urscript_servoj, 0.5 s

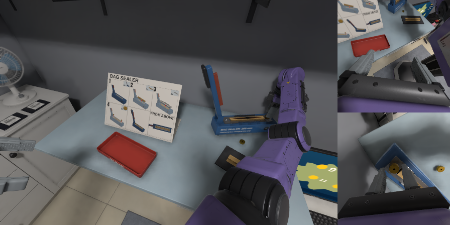R joints -32 75 -104 39 -1 131 48, 139 -851 951, -1 0 -100, -24 97 0, 40. L joints 116 48 82 98 129 83 -81, 449 47 1167, -22 -75 -62, -97 26 3, 94. Torso joints 723. Base. Camera 110 -60 1452, 54 -53 -65, -71 -71 0
servoj([-0.5567, 1.3052, -1.8117, 0.6723, -0.0236, 2.2922, 0.8307]) # right
rq_move(146) # right
servoj([2.0250, 0.8360, 1.4379, 1.7180, 2.2464, 1.4476, -1.4222]) # left
rq_move(0) # left
set_torso([0.723])
set_base([0.000, 0.000, 0.0000])

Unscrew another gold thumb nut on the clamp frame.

servoj([-0.5334, 1.2692, -1.8313, 0.7075, -0.0146, 2.2689, 0.8466]) # right
set_base([0.000, 0.000, 0.0001])
